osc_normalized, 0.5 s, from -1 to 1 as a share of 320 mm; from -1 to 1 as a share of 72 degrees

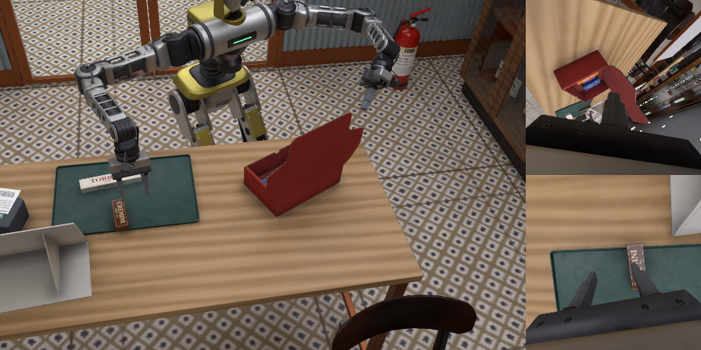R 391 -565 109, 27 -7 -96, -25 -97 0, 60. L 542 190 219, 39 -73 -55, 74 -11 67, 0. Base. Camera 1503 -979 1377, -55 44 -71, 58 81 5

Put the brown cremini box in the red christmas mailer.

[-0.086, -0.136, -0.193, -0.006, -0.017, -0.046, -0.08, 0.000, 0.000, 0.000, 0.000, 0.000, 0.000, 0.99, 0.000, 0.000, 0.000]
